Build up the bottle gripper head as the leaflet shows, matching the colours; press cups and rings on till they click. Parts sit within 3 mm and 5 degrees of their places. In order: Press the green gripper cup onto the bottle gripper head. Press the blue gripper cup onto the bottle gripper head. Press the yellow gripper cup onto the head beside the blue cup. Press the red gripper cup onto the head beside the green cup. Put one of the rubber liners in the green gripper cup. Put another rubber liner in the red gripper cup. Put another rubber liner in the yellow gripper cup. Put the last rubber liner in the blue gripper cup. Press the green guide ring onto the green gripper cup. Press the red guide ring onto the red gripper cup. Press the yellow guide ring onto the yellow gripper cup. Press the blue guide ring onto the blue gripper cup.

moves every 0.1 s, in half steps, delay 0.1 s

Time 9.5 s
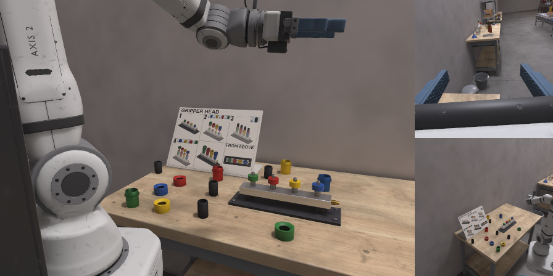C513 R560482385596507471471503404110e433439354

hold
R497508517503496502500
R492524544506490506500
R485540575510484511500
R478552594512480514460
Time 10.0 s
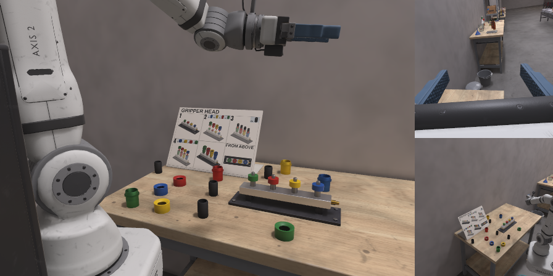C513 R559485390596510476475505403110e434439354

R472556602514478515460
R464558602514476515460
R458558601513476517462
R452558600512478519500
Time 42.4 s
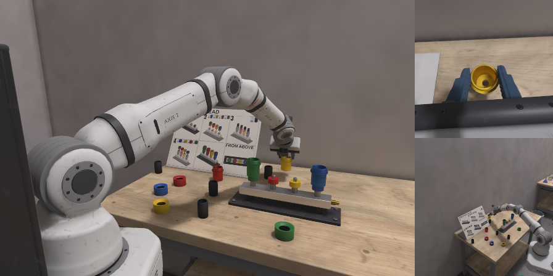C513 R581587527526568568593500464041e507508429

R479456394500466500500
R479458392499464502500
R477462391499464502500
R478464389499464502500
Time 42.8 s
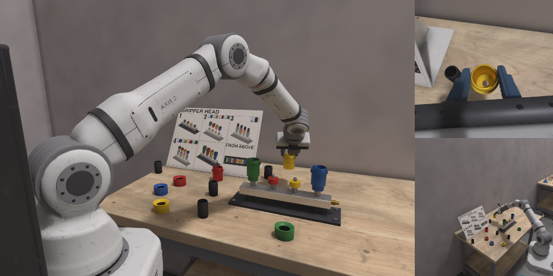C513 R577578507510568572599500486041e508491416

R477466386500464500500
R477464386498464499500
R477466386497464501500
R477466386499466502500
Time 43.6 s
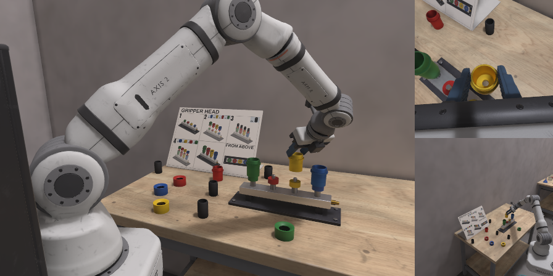C513 R569564464478568570595500530041e510474392

hold
hold
hold
hold
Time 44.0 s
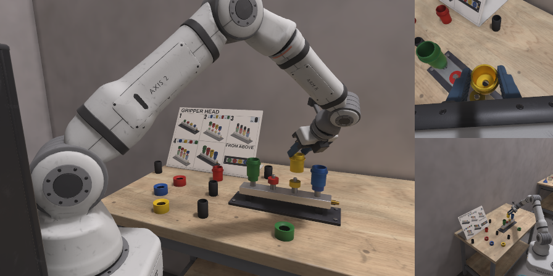C513 R568563460475568569594500534041e510473389

R492502481
R486506466
R485506463
R489506472
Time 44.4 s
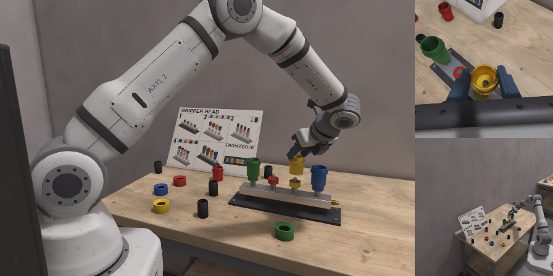C513 R566564456475568569594500534041e510472388

R494510487
R499512495
R500518500
R500526500
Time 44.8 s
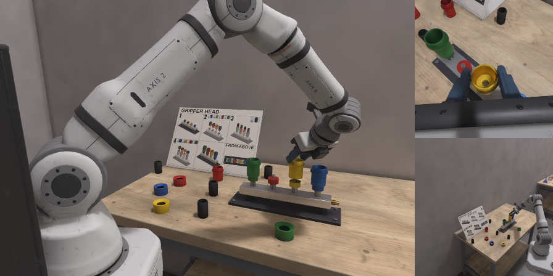C513 R565566454475568569594500534041e510471386

R500526500
R500524500
R500522500
R502526501
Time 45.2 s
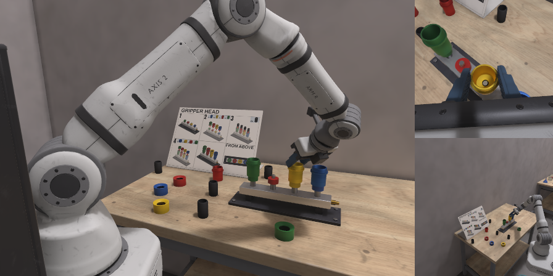C513 R565569454475567570594500534041e511473387

R502526501
R502524501
R502510501
R502496501
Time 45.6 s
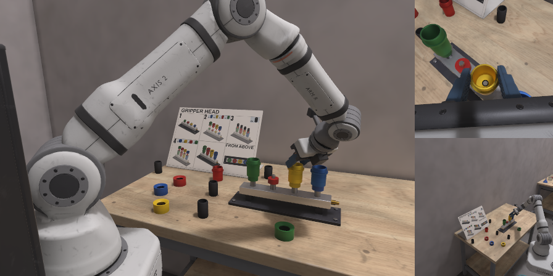C513 R565570454475567570594500533041e512473387

R502494501
R502492501
hold
hold
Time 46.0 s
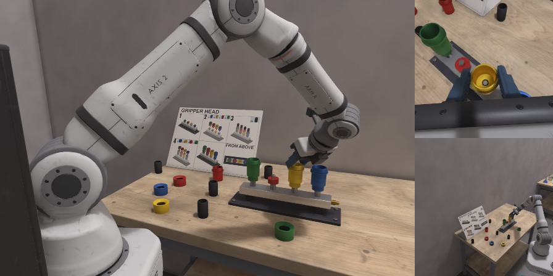C513 R565570454475568569594500533041e511472387

R502492501500500500511
hold
hold
hold
hold
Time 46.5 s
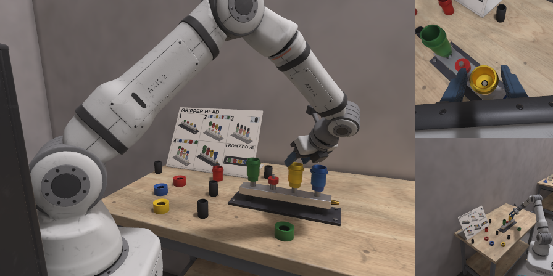C513 R565569454476568569594500533052e510472387

hold
R498476499
R496452502
R481446519500502500500
R465460539498506499503
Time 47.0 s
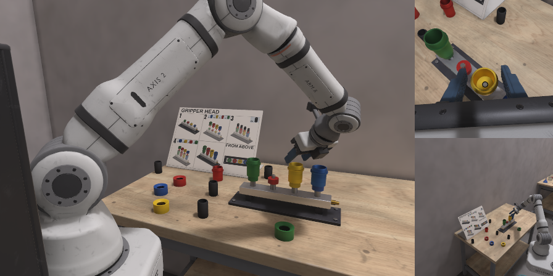C513 R565564454475568569594500533052e509470386

R446482563496508500500
R430496577497510498500
R425510583497512498500
R425518583497512498500
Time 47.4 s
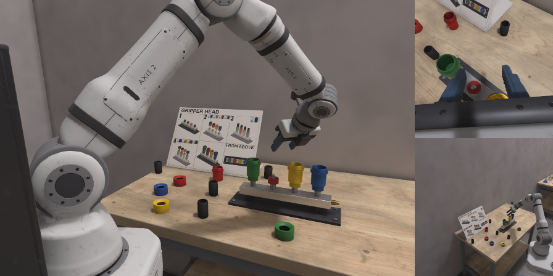C513 R555559465479570568596500529055e500464390

R425522583497512501500
R425524583497512501500
R425524583496512500500
R426524581497512498500
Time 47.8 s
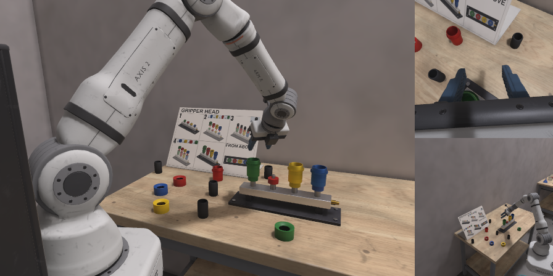C513 R540564482485572568598500520055e492462398

R426526581498512499500
R427530580497512501500
R427534580496512500500
R429542579496512500500
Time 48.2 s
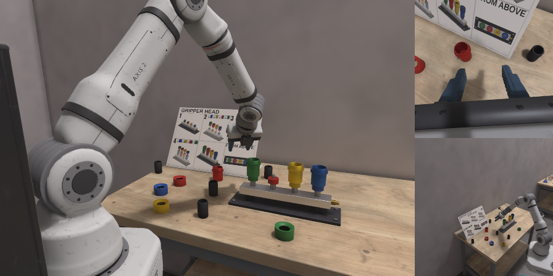C513 R525569498491573567599500512055e484463408

R434556572498512499500
R444566562498510499500
R461570542498508499500
R478564524
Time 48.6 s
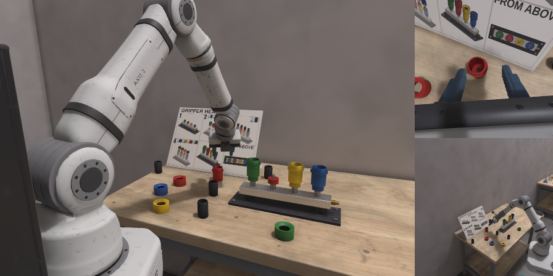C513 R511580512497575566600500504055e479468419

R490540508500502500500
hold
R500498500
hold
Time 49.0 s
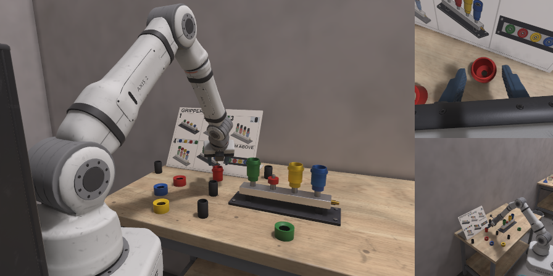C513 R508589516499576565600500502055e479473425

hold
hold
R499508513
R497520528
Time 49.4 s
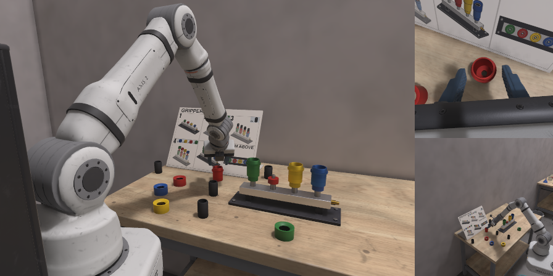C513 R508589516499576565600500502055e479473425

R496532530
R498530520
R500520507
R501506503
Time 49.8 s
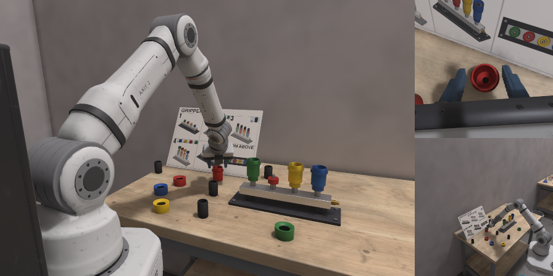C513 R508594520499576565600500502055e479478429

hold
R498498499500500500477
hold
R500500500
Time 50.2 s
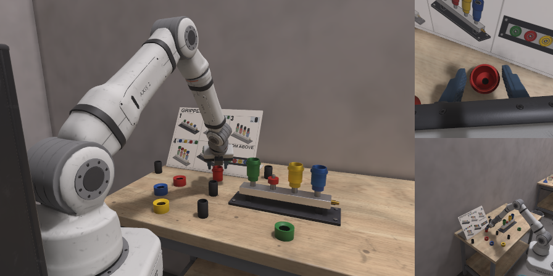C513 R508595521499576565600500502055e480479430

hold
hold
hold
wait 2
R502472497
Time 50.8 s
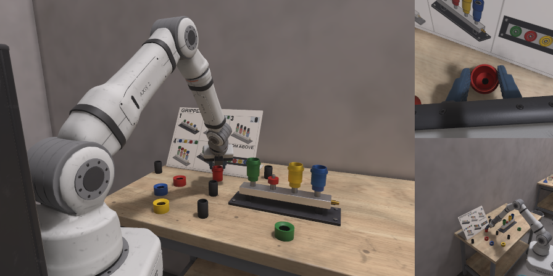C513 R508595521499576565600500502041e480479430

R505442496
R512410488500498500500
R518400478
R530402465500496500500
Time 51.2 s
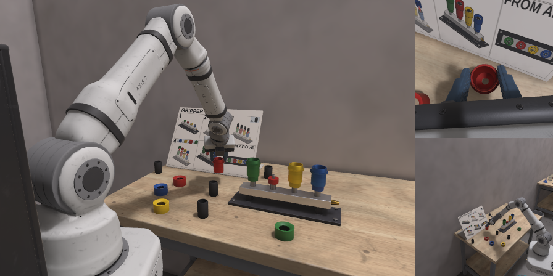C513 R509583519498576565600500503041e478473425

R540412452500494500500
R550428439500490500500
R558442430500490500500
R565460422500490500500
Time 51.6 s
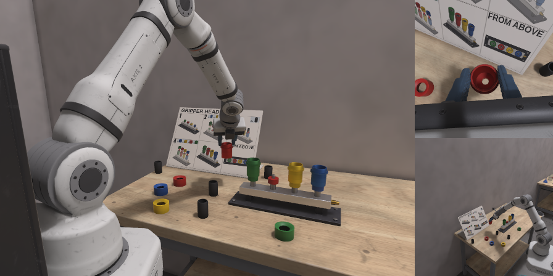C513 R518566509495576565600500508041e478463414

R570474418500490500500
R571484417500490500500
R571490417500490500500
R569492416500492500500
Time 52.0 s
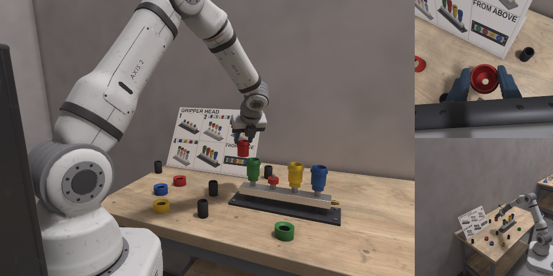C513 R532561493491575565599500514041e484460404

R571496417500492500500
R571500417500492500500
R569506420500492500500
R554516432500492500500
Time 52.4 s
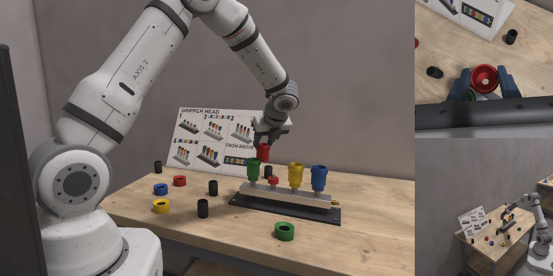C513 R546561476487575564598500520041e491461396

R539520454
R519516476
hold
R501500498
